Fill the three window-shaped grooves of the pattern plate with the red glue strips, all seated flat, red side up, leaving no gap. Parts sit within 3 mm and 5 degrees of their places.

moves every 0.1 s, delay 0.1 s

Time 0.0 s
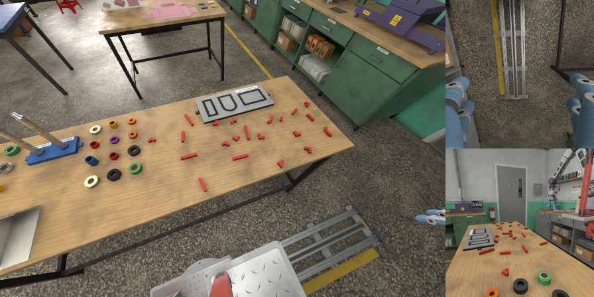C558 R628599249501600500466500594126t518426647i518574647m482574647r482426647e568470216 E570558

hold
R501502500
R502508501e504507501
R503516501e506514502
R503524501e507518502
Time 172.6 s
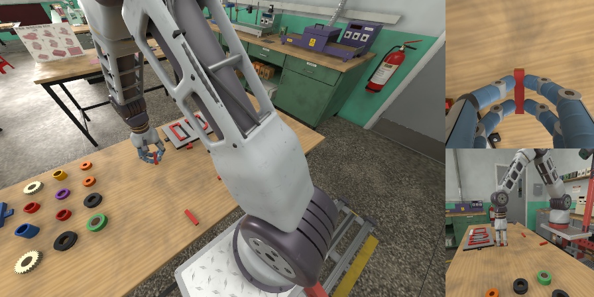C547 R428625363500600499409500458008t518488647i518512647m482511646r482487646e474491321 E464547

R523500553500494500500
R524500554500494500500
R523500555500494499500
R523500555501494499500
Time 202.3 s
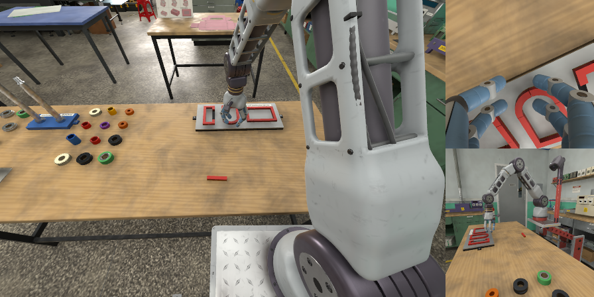C553 R509623382501600501414500551034t518475647i518525647m482525647r482474647e526491320 E500553

R484500439499531500500
R484499439500532500500
R484499439500532500500
R484500439499531500500
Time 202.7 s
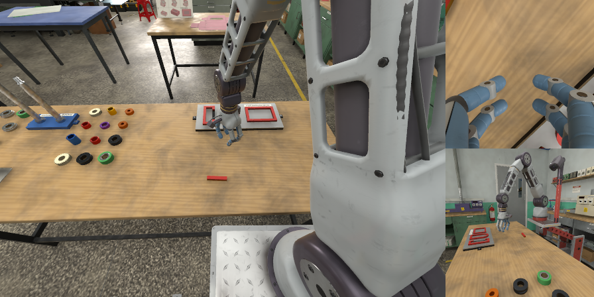C553 R502623355501600501446500584034t518475647i518525647m482525647r482474647e522482306 E500553

R484501440499531500500
R484504441500531500500
R485508444500530501500
R488512455499524501500
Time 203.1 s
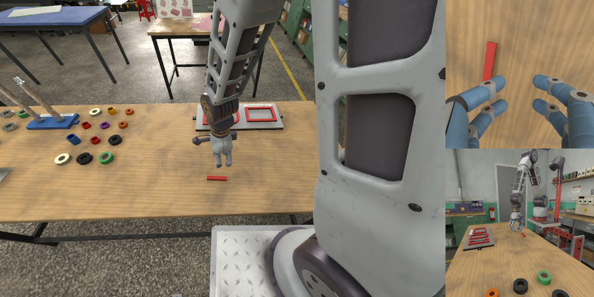C553 R495625330501600501489499599034t518475647i518525647m482525647r482474647e517477295 E500553

R492514469499516500500
R496511484499509500500
R499506494
hold
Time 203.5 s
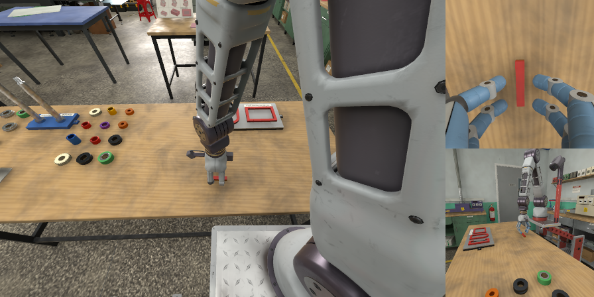C553 R493629321500600500505500600034t518475647i518525647m482525647r482474647e512478294 E500553

hold
hold
R499506501t500503500i500496500m500496500r500505500
R498512501t500505500i500495500m500495500r500506500
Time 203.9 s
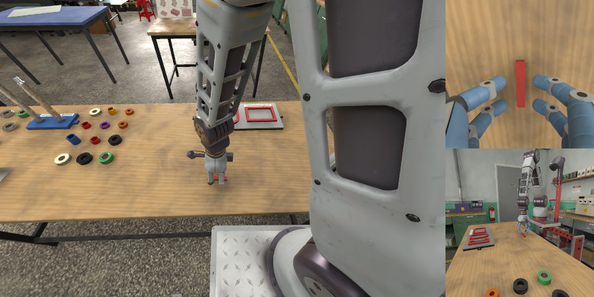C553 R493631321500600500504500600033t518475647i518524647m482525647r482475647e512479296 E500553

R499513501t500505500i500495500m500495500r500506500
R500509500t500505500i500495500m500495500r500506500
Rt500505500i500495500m500495500r500506500
R500501500t500505500i500495500m500495500r500506500
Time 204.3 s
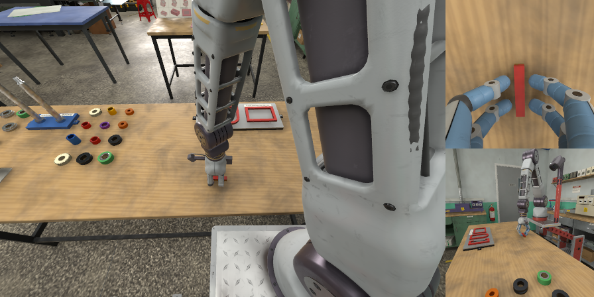C553 R492635321500600500504500600020t518482647i518518647m482518647r482483647e509482299 E500553

Rt500505500i500495500m500494500r500506500
Rt500505500i500495500m500494500r500506500
Rt500505500i500495500m500494500r500506499
Rt500501500i500499499m500498499r500503499
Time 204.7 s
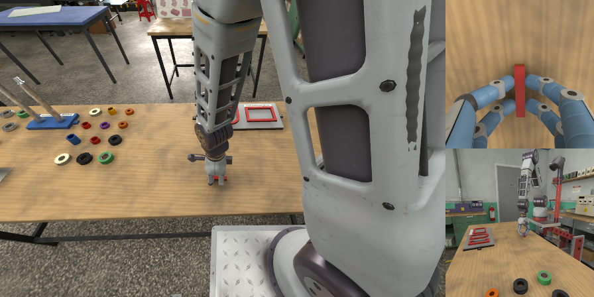C553 R492635321500600500504500600011t518487647i518514647m482514648r482487648e509482299 E500553

Rt500504498i500493497m500492496r500509496
Rt500508496i500486494m500486493r500515493
Rt500511495i500482493m500482492r500518492
Ri500483493
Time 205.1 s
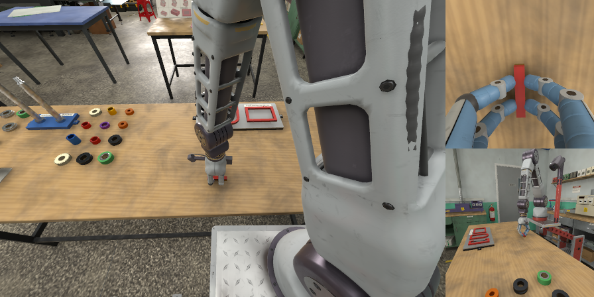C553 R492635321500600500504500600008t518488646i518512646m482513646r482489647e509482299 E500553

Ri500484493
hold
R500499500
R500493500
R500486500
R500478501
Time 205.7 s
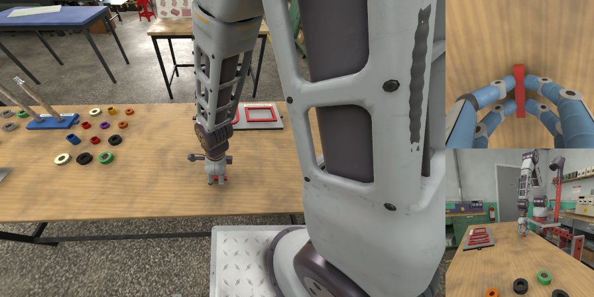C553 R492633321500600500504500600008t518488646i518512646m482513646r482489647e511480296 E500553

R499474503500501500500
R499479513500507500500
R498488526500513500500
R497496541500520500500
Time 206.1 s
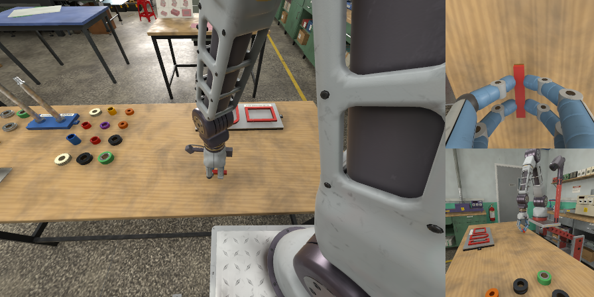C553 R492624325500600500511500599008t518488646i518512646m482513646r482489647e516476292 E500553

R496499552501525500500
R496501558501528500500
R496500558501529500500
R496500559500529500500
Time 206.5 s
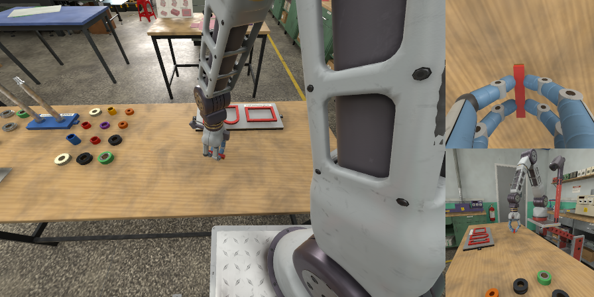C553 R491623348500600500547500588008t518488646i518512646m482513646r482489647e516482304 E500553

R495500559500529500500
R495501559501529500500
R496500558501529500500
R496500559501529500500
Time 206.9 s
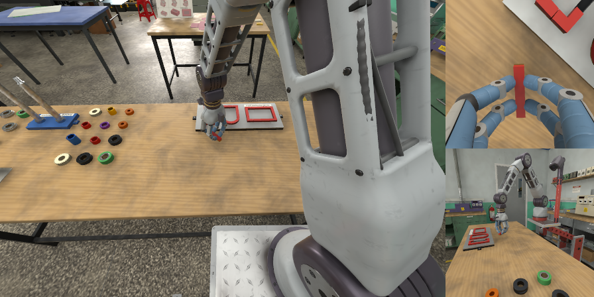C553 R489623373499600500580500560008t518488646i518512646m482513646r482489647e516492317 E500553

R496501559501529500500
R496503558501528500500
R496505555501527500500
R497507543501522501500
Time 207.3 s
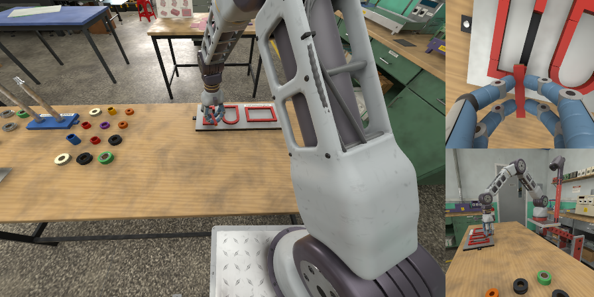C553 R488623398500600500598500521008t518488646i518512646m482513646r482489647e515505330 E500553

R498508529501515501500
R499505515501507500500
R499503505
hold
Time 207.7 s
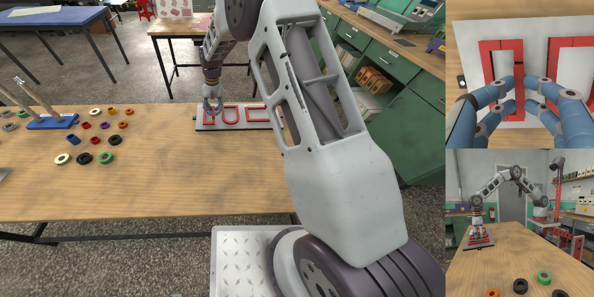C553 R487626409499600501600501502008t518488646i518512646m482513646r482489647e514512334 E500553

R500500500500500500500
R500500500
hold
hold
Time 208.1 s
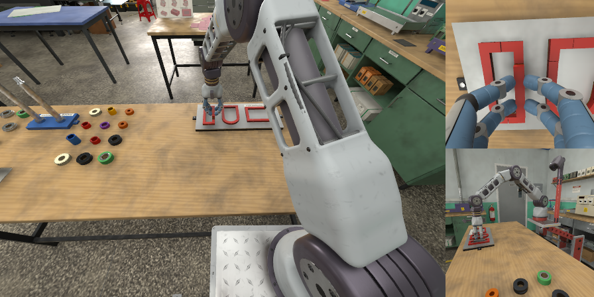C553 R487626409499600501600501502008t518488646i518512646m482513646r482489647e514512334 E500553

hold
R500502500
R500505500500500501500
R500507499
R500507499
